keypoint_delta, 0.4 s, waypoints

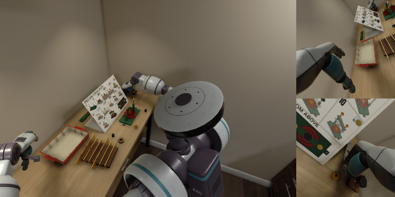R -146 979 1272, 12 98 18, -96 6 29, 4, tips 22 40 153, 24 76 154, 9 54 93. L -541 730 446, -28 95 9, 18 15 -97, 119, tips 21 14 152, 30 -130 154, 6 -130 154. Base. Camera 1011, 4 63 78, 100 -6 0

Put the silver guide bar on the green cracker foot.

R525503508507500498498501501t500500501i499502501m500500500 L500500501500500500500500500t500500500i500500500m500500500 B500500500
